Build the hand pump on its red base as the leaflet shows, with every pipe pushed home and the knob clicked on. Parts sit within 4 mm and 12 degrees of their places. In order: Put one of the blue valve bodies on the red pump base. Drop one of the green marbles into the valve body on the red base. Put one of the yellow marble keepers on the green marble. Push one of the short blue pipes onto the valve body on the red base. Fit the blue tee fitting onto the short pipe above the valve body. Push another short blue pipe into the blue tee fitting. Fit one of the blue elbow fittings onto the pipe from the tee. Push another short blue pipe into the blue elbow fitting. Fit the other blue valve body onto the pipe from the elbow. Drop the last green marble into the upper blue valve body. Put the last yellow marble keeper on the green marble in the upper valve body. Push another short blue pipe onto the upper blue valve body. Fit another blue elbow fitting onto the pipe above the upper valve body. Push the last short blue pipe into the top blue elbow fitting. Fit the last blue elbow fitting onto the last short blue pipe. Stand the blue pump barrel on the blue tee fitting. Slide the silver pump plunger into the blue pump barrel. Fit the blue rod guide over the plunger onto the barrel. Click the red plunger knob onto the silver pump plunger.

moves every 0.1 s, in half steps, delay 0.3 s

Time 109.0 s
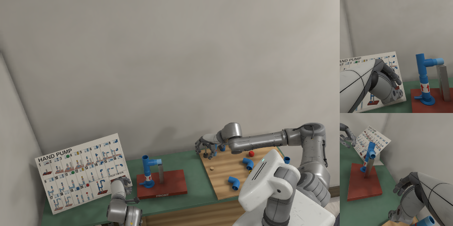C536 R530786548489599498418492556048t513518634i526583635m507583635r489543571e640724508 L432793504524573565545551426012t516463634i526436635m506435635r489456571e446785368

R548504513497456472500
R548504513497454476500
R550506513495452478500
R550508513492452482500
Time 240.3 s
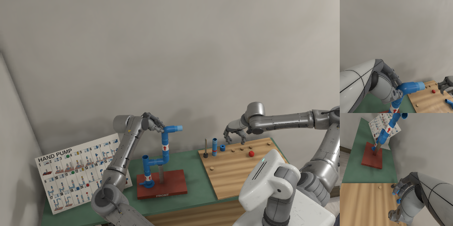C536 R570769547522597505411518542048t513519634i526583636m506583635r489543571e660701496 L476730533569572510514501401012t516464635i526436635m506435635r489456571e437714415

R552536507482448484500
R554538507482446490500
R556538508482446494500
R558540508482446500500
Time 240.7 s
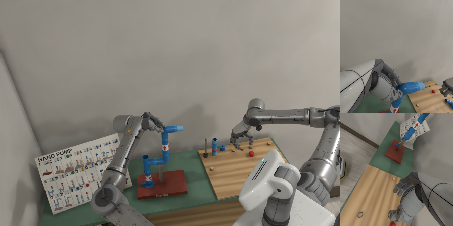C536 R581777549535593504406535504048t513519634i526583636m506583635r489543571e657704498 L476730533569572510514501401012t516464635i526436635m506435635r489456571e437714415

R560540508482446506500
R562542508482446510500
R564546508484448514500
R566550510486448518500
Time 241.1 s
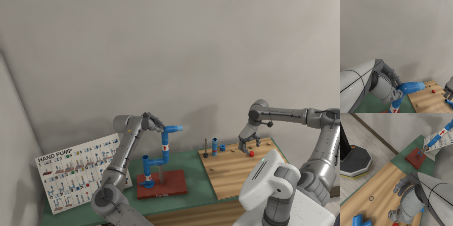C536 R592784551534594506412534468048t513519634i526583636m506583635r489543571e656707499 L476730533569572510514501401012t516464635i526436635m506435635r489456571e437714415

R568552510485450522500
R568558510487452526500
R564564508489456526500
R550560505491466522500
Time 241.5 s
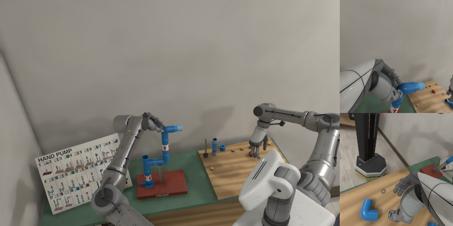C536 R605795554521598505428519433048t513519634i526583636m506583635r489543571e654714500 L476730533569572510514501401012t516464635i526436635m506435635r489456571e437714415

R526548503496478514500
R510532498500488506500e476526509
R504516496
R502502498
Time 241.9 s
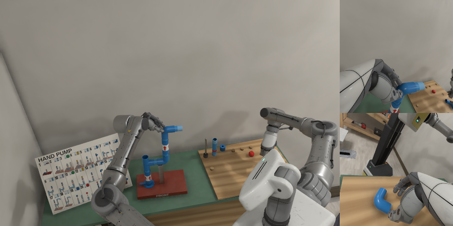C536 R616808556501600500448501415048t513519634i526583636m506583635r489543571e650725502 L476730533569572510514501401012t516464635i526436635m507435635r489456571e437714415

hold
hold
R500498498500500500500
hold
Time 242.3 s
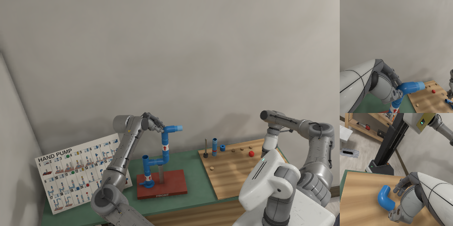C536 R617811556500600500451500413048t513519634i526583636m506583635r489543571e648728503 L476730533569572510514501401012t516464635i526436635m507435635r489456571e437714415

hold
R498506496
R498516496500500498500
R498526496
R498528498
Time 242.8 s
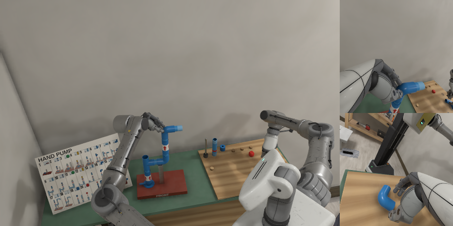C536 R617811556500600500451500413048t513519634i526583636m506583635r489543571e648728503 L476730533569572510514501401012t516464635i526436635m507435635r489456571e437714415

R500526498
R498522496
R498512496
R500504496
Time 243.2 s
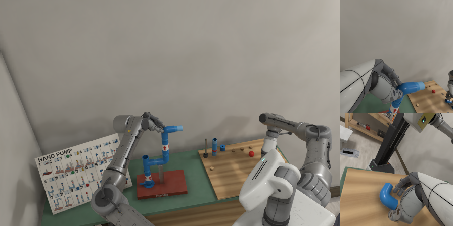C536 R616817556500600500451500413048t513519634i526583636m506583635r489543571e645732504 L475730533569572510514501401012t516464635i526436635m507435635r489456571e437714415

hold
hold
hold
Rt501505500i500496500m500496500
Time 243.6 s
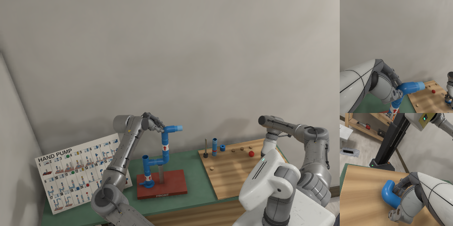C536 R616820556500600500451500413048t513519634i526583636m506583635r489543571e645734504 L476730533569572510514501401012t516464635i526436635m506435635r489456571e437714415

Rt501506500i500495500m500495500
Rt501506500i500495500m500495500
Rt501504500i500495500m500495500
Rt501504500i500495500m500495500
Ri500495500m500495500
Rt501504500i500495500m500495500
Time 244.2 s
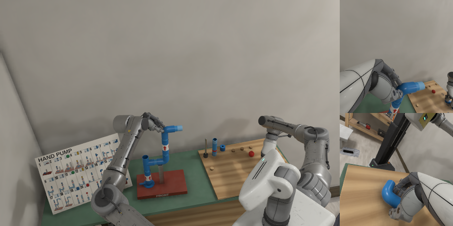C536 R616820556500600500451500413037t514525634i526578636m506578635r489543571e645734504 L476730533569572510514501401012t516464635i526436635m506435635r489456571e437714415

Rt500499500i500494500m500498500
Rt500504499i500498499m500498499
Rt501514496i499494498m500494497r500500498
Rt502525493i498491497m500490496r500500497
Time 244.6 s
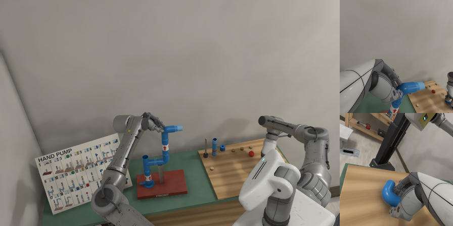C536 R616820556500600500451500413030t515527634i526573636m506573636r489543571e645734504 L476730533569572510514501401012t516464635i526436635m507435635r489456571e437714415

Rt503527492i498489497m500489496r500500497
R500490496t502525493i498488497m500489496r500500497
R498476496t502524493m499488496r500500497
R492460496504498500500t502524493r500500497
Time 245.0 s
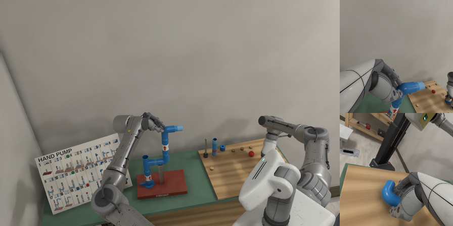C536 R616820556500600500451500413027t515528634i526572635m507572635r489543570e645734504 L476730533569572510514501401012t516464635i526436635m507435635r489456571e437714415

R482446492508496498500t502524492r500500497
R464434487516494496500t502524492r500501497e528446493
R442422484522494497500t502524492r500501497
R427416480526492497500t502524492r500501497
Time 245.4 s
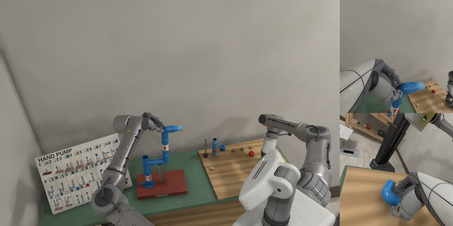C536 R616816556500600501451501413027t515529634i525572635m506572635r489543566e647731503 L476730533569572510514501401012t516464635i526436635m507435635r489456571e437714415

R419418478530490495500t501524492i499487496r500501498
R417422478534490495500t501524492
R417426476536490495500t501524492r500502499
R419430476536488495500t501524493
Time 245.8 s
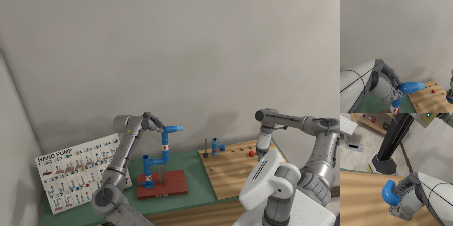C536 R603799553504598519457519412026t515529634i525572635m506572635r489544562e655715500 L475730533569572510514501401012t516464635i526436635m506435635r489456571e437714415

R419434478536488495500t501524493
R421438478536488495500t501524492m500489496
R423442478538488495500t501524492i499488497
R425442480538488495500t501525492
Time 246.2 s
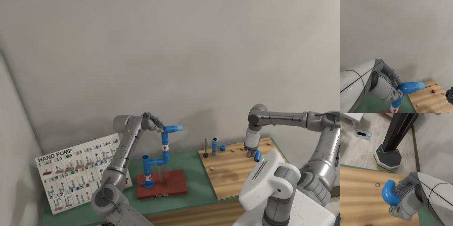C536 R586784550506589545466544417026t515529634i525572635m506572635r489546560e656709499 L476730533569572510514501401012t516464635i526436635m507435635r489456571e437714415

R425444480538490495500t501524492
R423446480536490495500t501524492e453508529
R423446480536488495500t501524492e443512532
R423446480538488493500t501524492e433518534 Le506506504
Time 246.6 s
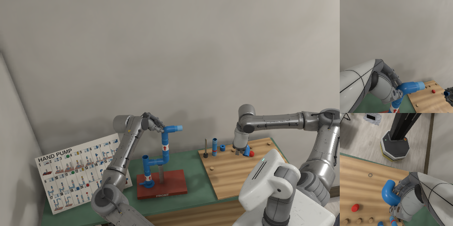C536 R569771547504573568474566430026t515529634i526572635m506572635r489547560e650709503 L476730533569572510514501401012t516464635i526436635m506435635r489456571e437714415

R423448478538488493500t501524492i498488496
R419448478538488493500t501524492
R414442482538490493500t501524492
R413446480538490493500t501524492
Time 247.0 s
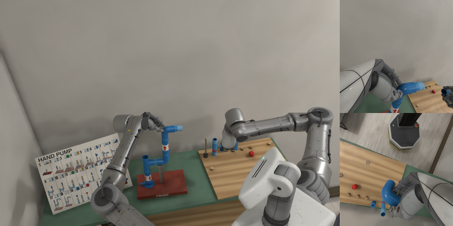C536 R553760544501553585482584448026t515529634i526572635m506572635r489547560e638712509 L476730533569572510514501401012t516464635i526436635m507435635r489456571e437715416

R409444479538488493500t501524492
R407444479536488495500t501524492
R405446479532490495500t501524493
R409452479528492495500t501524493e396482507
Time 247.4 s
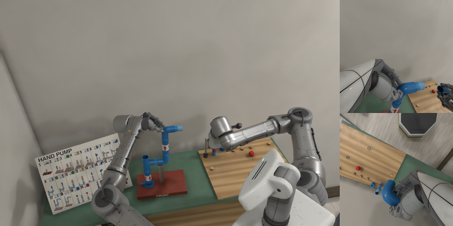C536 R537749541496531595489594469026t515529634i526572635m506572635r489547560e623714514 L476730533569572510514501401012t516464635i526436635m506435635r489456571e437715416

R416460482524494497500t501524492e410464502
R434472486518494498500t501524492e430472496
R454486491510496498500t500525492e452488497
R474496493t500524492
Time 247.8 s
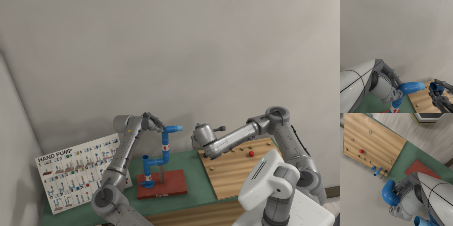C536 R517737538490508599495599491026t515529634i526571635m506572635r489547560e601712516 L475730533569572510514501401012t516464635i526436635m506435635r489456571e437715416

R488498496t500524492
Rt500524492
Rt500524492
Rt500524492
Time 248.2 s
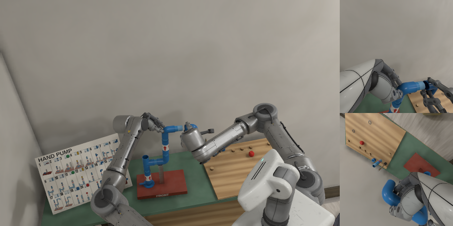C536 R506733536488500599496600500026t515529634i526571635m506572635r489547560e589708516 L475730533569572510514501401012t516464635i526436635m506435635r489456571e437715416

Rt500524492
Rt500524492
Rt500524492
Rt500524492
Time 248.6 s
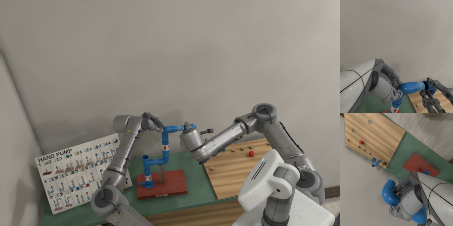C536 R506733536487500599496600499026t515529634i526571635m506572635r489547560e589708516 L475730533569572510514501401012t516464635i526436635m506435635r489456571e437715416

Rt500524492
Rt500524492
R502498498t500524492
Rt500524492
Rt500524492
Rt500524492
Rt500524492
Rt500524492
R498498498502500500500t500524492
R496500500504502502500t500524492
R494500500504502502500t500524492
R492502500504502502500t499524492
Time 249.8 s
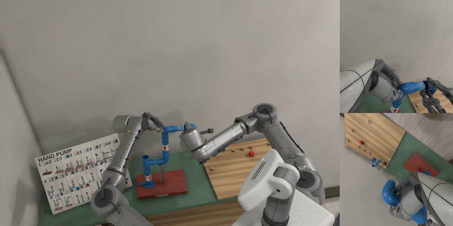C536 R506733536487500599496600500026t515529634i526571635m506572635r489547560e589708516 L475730533569572510514501401012t516464635i526436635m506435635r489456571e437715416

R490500498t499524492
R488498496t499524492
R486496494t499524492
R488496494t499524492
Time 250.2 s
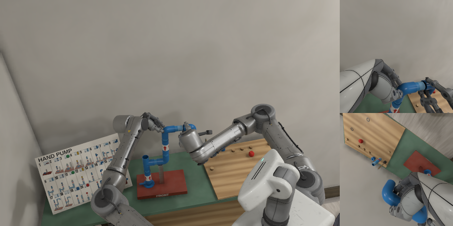C536 R504734537489497599494600502026t515529634i526571635m506572635r489547560e587709515 L475730533569572510514501401012t516464635i526436635m506435635r489456571e437715416

R492498496t499524492
Rt499524492
Rt499524492
Rt499524492
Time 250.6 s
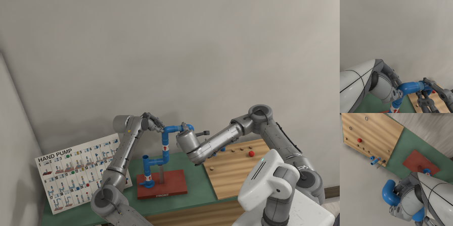C536 R502733536489497599494600502026t515529634i526571635m506572635r489547560e585709515 L475730533569572510514501401012t516464635i526436635m506435635r489456571e437715416

Rt499524492
Rt499524492
R498498498t499524492
R492498496t499524492
R484496494t499524492
R482496494t499524492
R482498496t499524492
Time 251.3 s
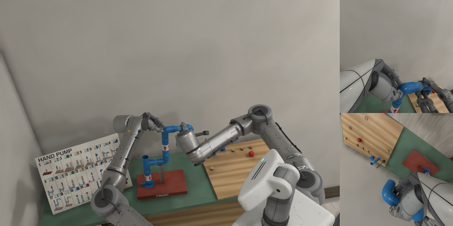C536 R501734536489497599494600502026t515529634i526571635m506572635r489547560e584709515 L475730533569572510514501401012t516464635i526436635m506435635r489456571e437715416

R482498496t499525492i499489497
R484498496t499525492
R486498496t499525492
R490500494500500498500t499525492 Lt500499499m500501500
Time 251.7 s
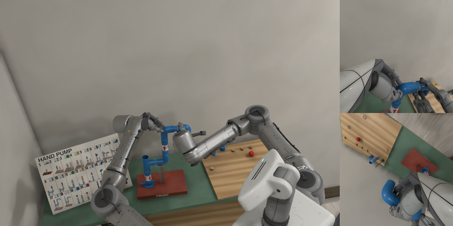C536 R498733536489497599494600503026t515528634i526571635m506571635r489547560e581709514 L475730533569572510514501401012t516464635i526436635m507435635r489456571e437715416

R492500494t499525492
R494500494500502496500t499525492e484488496 L506500498
R496500494500502496500t499525492e486478496 L508500498m501502500
R496500494500502496500t499525492m500490497e488474496
